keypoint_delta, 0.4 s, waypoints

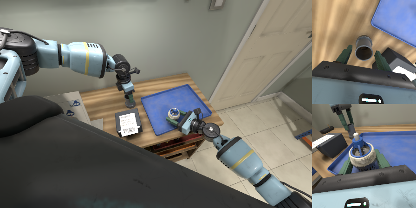R 86 537 350, -75 25 61, 63 0 78, 60. L -158 508 459, -1 100 0, 54 0 -84, 68. Base. Head 23 52. Camera 584, 0 78 62, 100 0 0

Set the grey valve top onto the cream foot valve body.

R500500500507499508493499491 L499525500500501500500501500 B500500500 E500500
